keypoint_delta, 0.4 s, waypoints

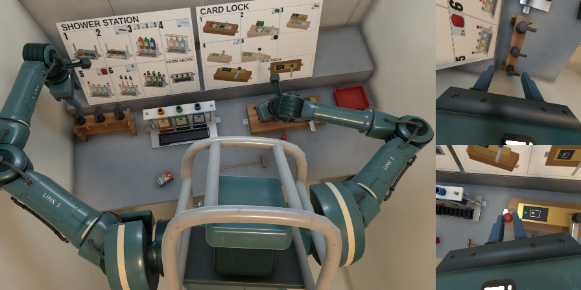R 151 905 475, -23 86 46, 89 -1 46, 19. L -448 835 475, 1 100 1, 15 1 -99, 58. Base. Camera 1089, 0 94 35, 100 0 0

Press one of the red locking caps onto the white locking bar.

R344503511535493535522494510 L500500500 B500500500
